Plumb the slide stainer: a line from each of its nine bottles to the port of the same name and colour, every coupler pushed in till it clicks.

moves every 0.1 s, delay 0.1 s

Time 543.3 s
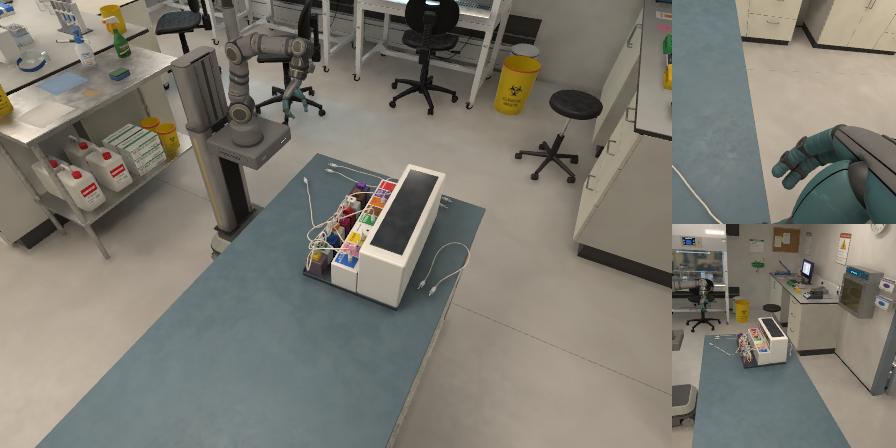C546 R462696578537589473410526464040t512513604i520566605m505566606e402666642

R503563498512500512500
R503578498515500515500
R503587498517500516500
R503591498518500517500
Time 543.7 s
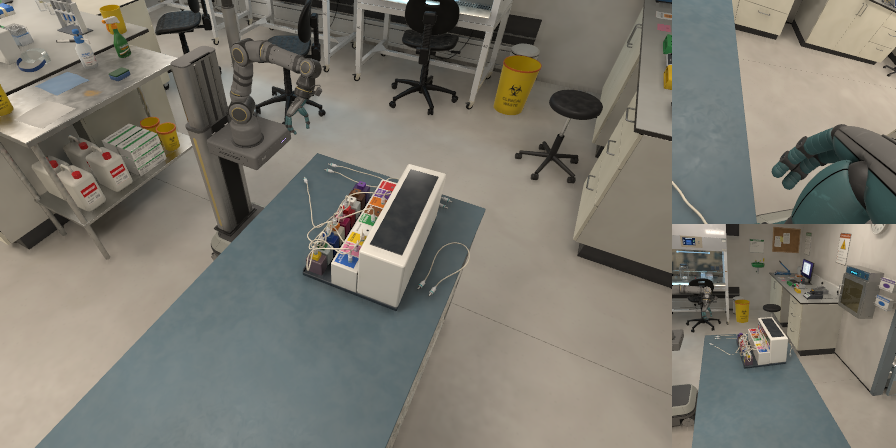C546 R463716578525596484407519467040t512513604i520566605m505566606e409667641

R503592498518500517500
R503590498517499517500e548529472
R503584498516499516500e542533466
R502569498513500513500e532531467
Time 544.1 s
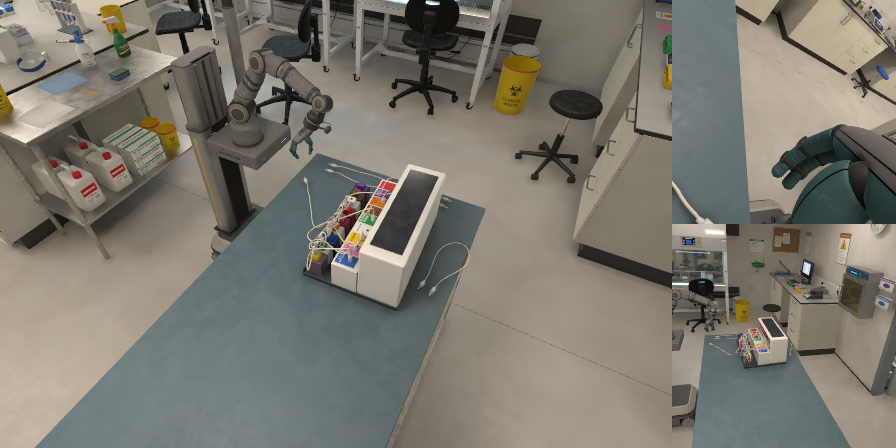C546 R463745578506600504405507470040t512513604i520566605m505566606e425674636

R501551499510500509500e523526475
R501530500
R500514500503500502500
hold
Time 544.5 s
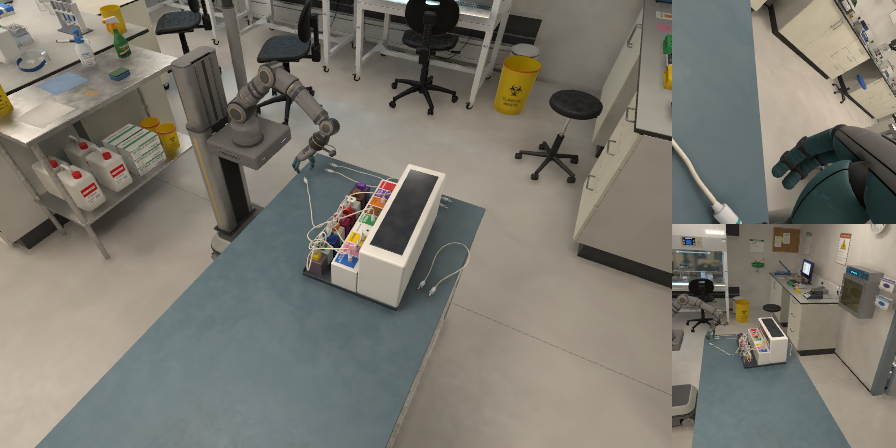C546 R463762578495599514405500470040t512513604i520566605m505566606e434683627

hold
hold
R500503500t500504500i500497500m500497500
R500509501500499499500t500506500i500495500m500494500
R500517502500498499500i500495500e499502493
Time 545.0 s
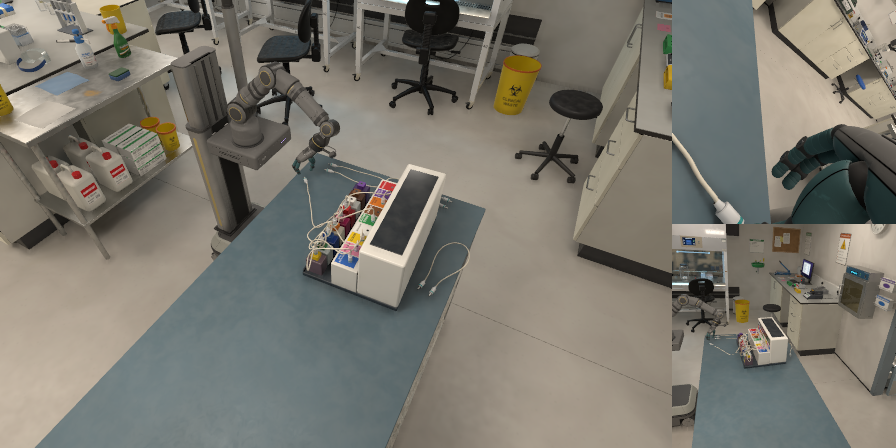C546 R463762578495599515405500470039t512514604i520565605m505565606e434684626

R500523502500497499500t500505500i500495500m500494500e499503490
R500525502t500504500i500495500m500495500e499505487
R500524501t500501500i500499500m500498499e500506487
R500521500t501507498i500496499m500496498e501507488
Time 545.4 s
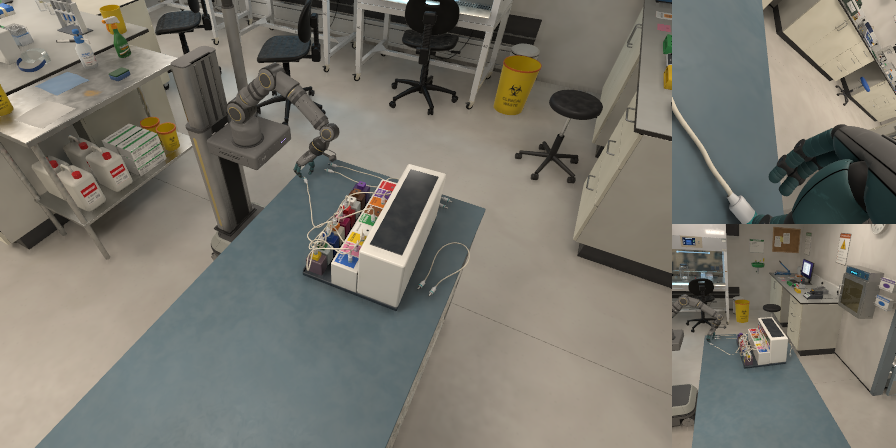C546 R463767579495599515405500468027t513520604i520559605m505559606e434685624

R500519500t500501500i500499500m500499500e501507490
R500515500t500506499i499496500m500496500e501506491
R500512500t501510498i499495499m500495499e500505493
Rt500498500i500500501m500501500e500503495
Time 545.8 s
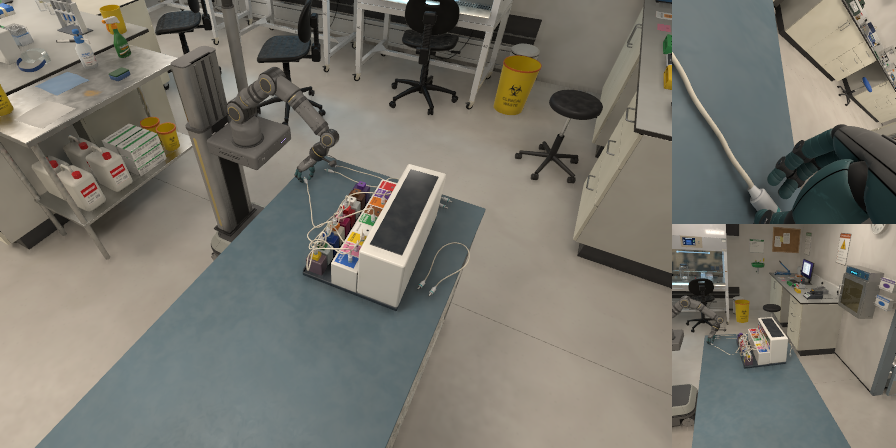C546 R463774579495599515405500467020t513524604i520556605m505555605e434687620

Rt500495501i501502500
Rt499493502m500504502
Rt500497501i501504501m500502501
hold
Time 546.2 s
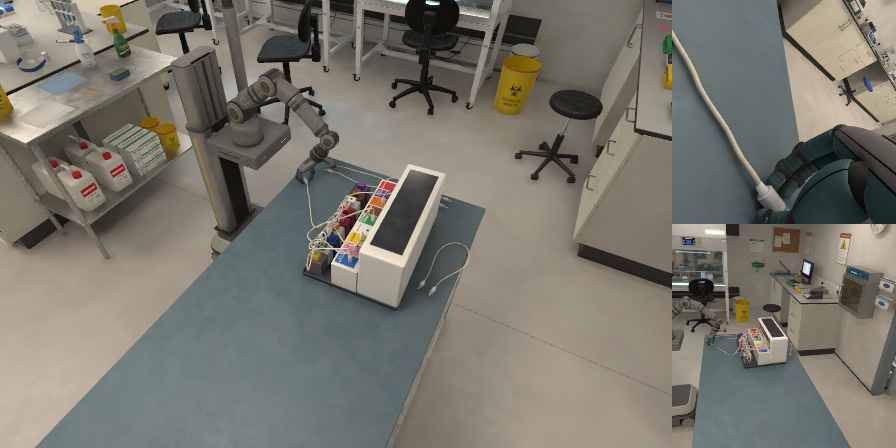C546 R463777579495599515405500467020t513523604i520554605m505556606e434687619

hold
R499502499t500506500i500497501m500494500
Ri500496501e499501496
Rt500506500i500495500m500494500
R501503500t500505500i500494500m500494500
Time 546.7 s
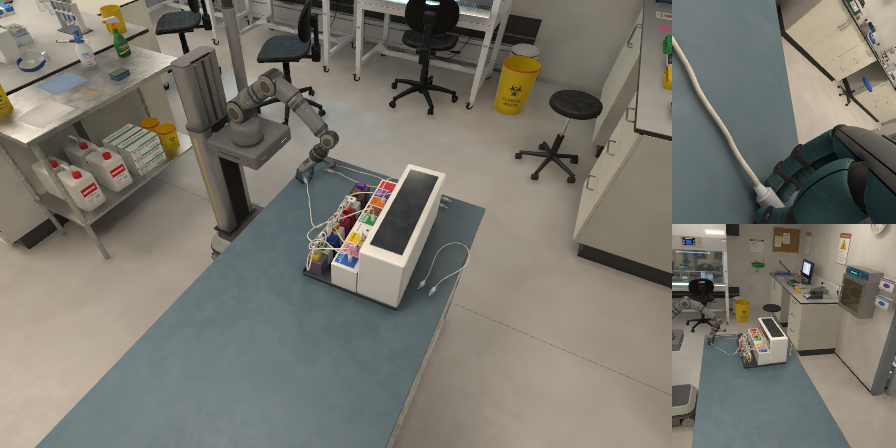C546 R463776579495599514405500467012t513527605i520551606m505551606e434687619

Rt500501499i500496499m500498499
Rt500507498i500496499m500497498
Rt501514495i499494497m499494496
Rt502518493i499492496m499492496
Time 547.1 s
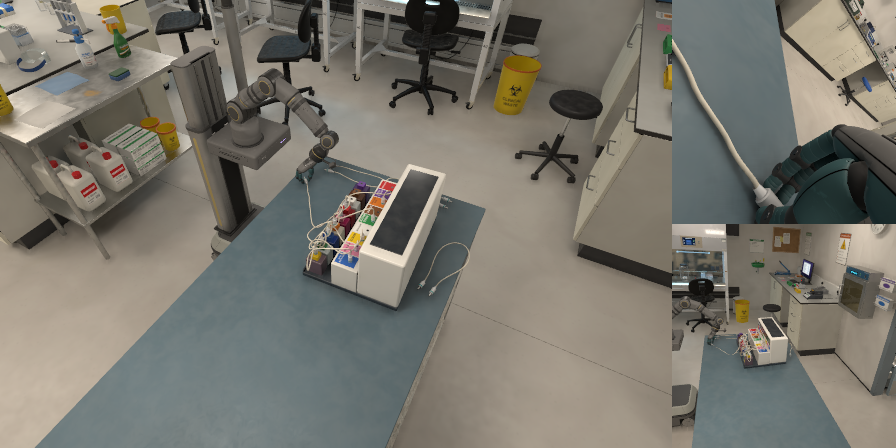C546 R463776579495599514405500468010t513527605i520550606m506550605e434687619

Rt502517494
Ri499491497
R499499499498500498500
R496494496495500496500e489490500
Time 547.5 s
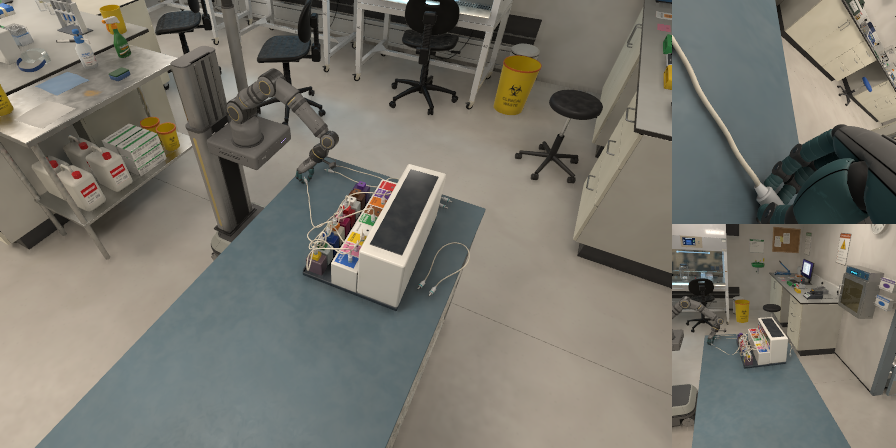C546 R463777579495599514405500468008t513529604i520550605m505549605e434687618

R491484491489501492500e478478506
R484470485481503487500e466467515
R478459480474504482500
R474453477470505479500
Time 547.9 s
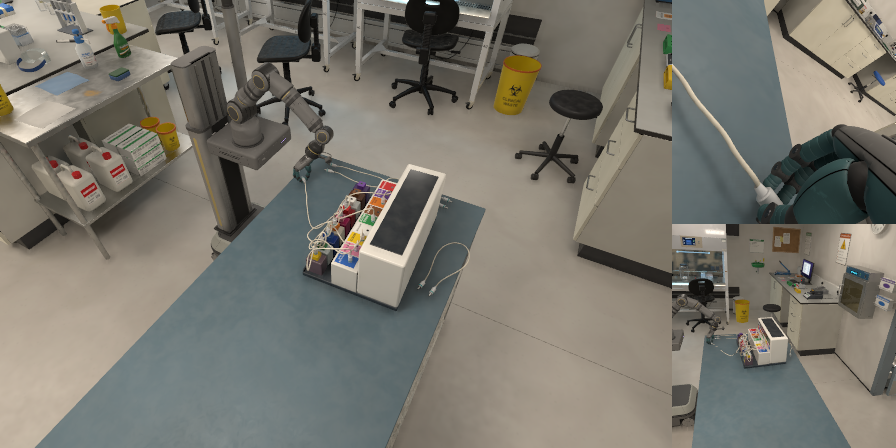C546 R460771575505600501405505469008t513528604i521549605m505549605e429682620

R472450476468506478500
R472450475468506477500t501514495i498493497m500494497
R472450475467506477500t502515495i498492497m500493497
R472451474467505477500t502516494i498491497
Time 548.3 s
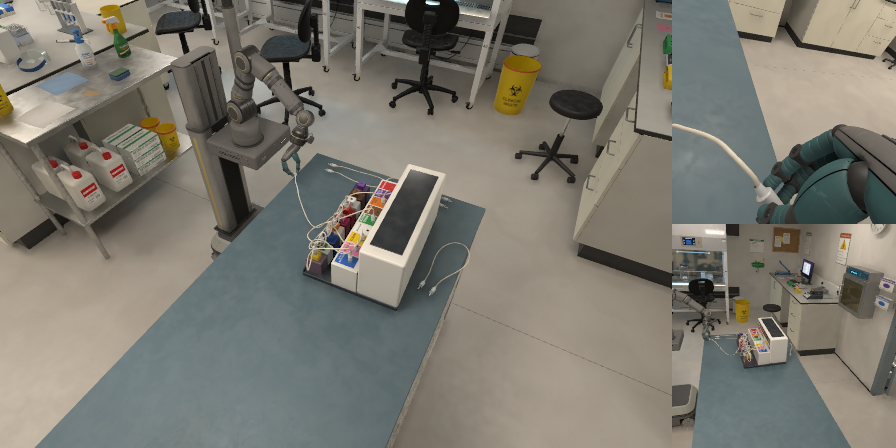C546 R454757568525592471406516470008t513528604i521549605m505549605e412670631

R477453473468504478500
R487456471471503480500
R505462467477500483500
R526468462484496486500
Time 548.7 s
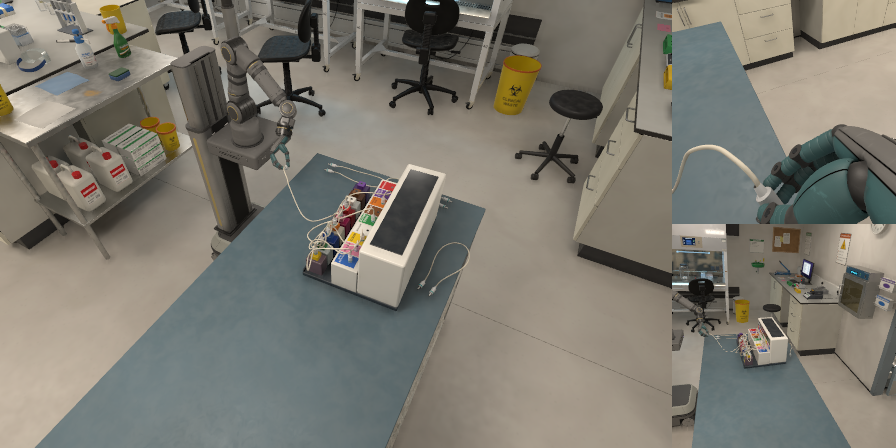C546 R446739557545564438411529466008t513529604i521549605m506549605e399665641

R546473458490491489500
R559477455494488492500
R567479455495486494500
R571480457496486495500
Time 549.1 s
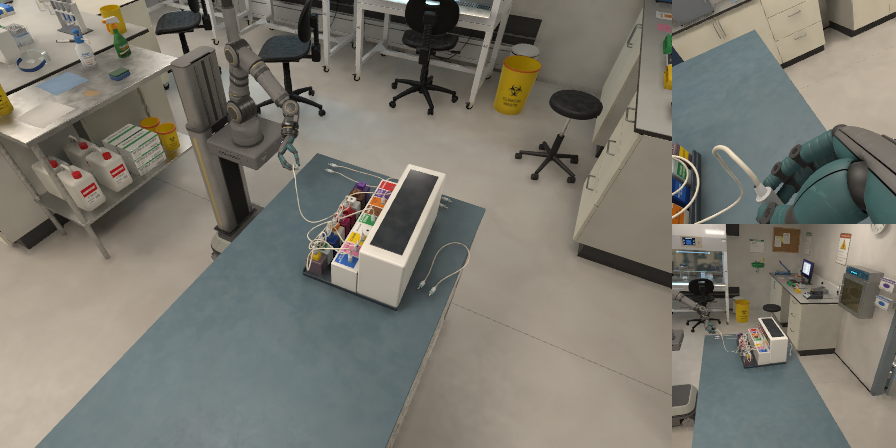C546 R460730544557551436418535455008t513529604i521549605m506549605e402666638

R575480463496485496500
R578480471495485497500
R580479479494484499500
R582479485494484500500
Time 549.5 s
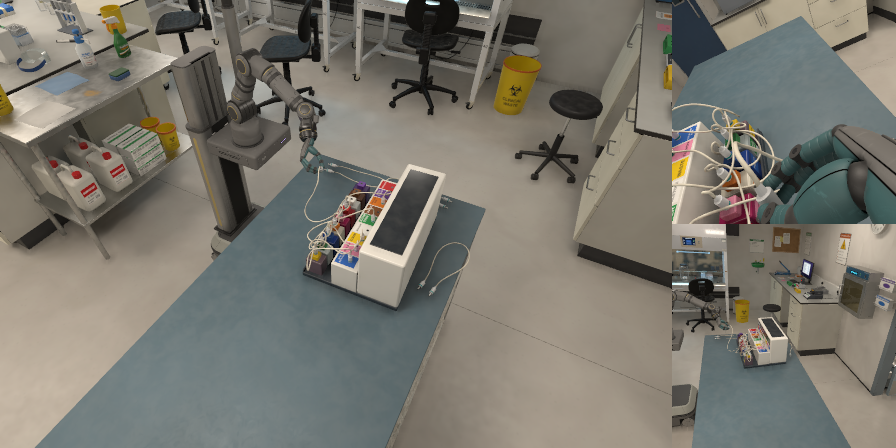C546 R484723533569545443428536441008t513529604i521549605m506549605e414671628

R582481491492484500500
R579485495490483500500
R573491499486481498500
R567498504482479497500
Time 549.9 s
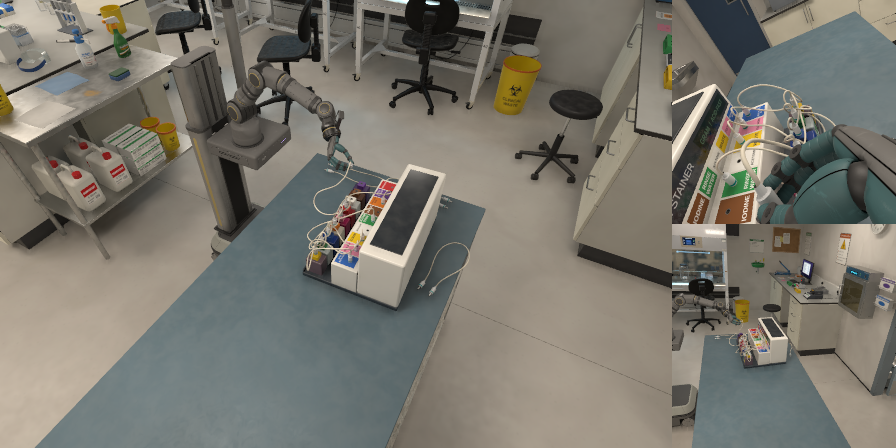C546 R510717530578541452439530426008t513529604i521549605m506549605e425680620

R557503507479479496500
R549506510480481495500
R540507510483483496500
R532506509486486496500
